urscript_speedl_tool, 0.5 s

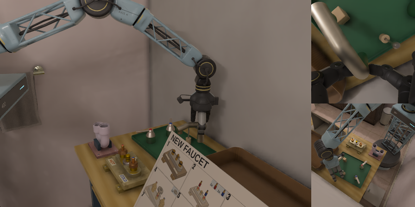R 186 546 1089, 0 100 0, 11 0 99, 18, tips 0 -23 157, 30 108 170, 0 18 159, -30 110 169. Camera 1453, 0 36 93, 100 1 0

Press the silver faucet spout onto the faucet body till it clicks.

speedl(in_tool([0.174, -0.121, -0.124, -0.01, 0.00, -0.03]), a=5)
rq_move(250)
set_thumb([0.000, 0.000, 0.000])
set_index([0.000, -0.013, 0.007])
set_middle([0.000, 0.000, 0.000])
set_ring([0.000, -0.011, 0.006])
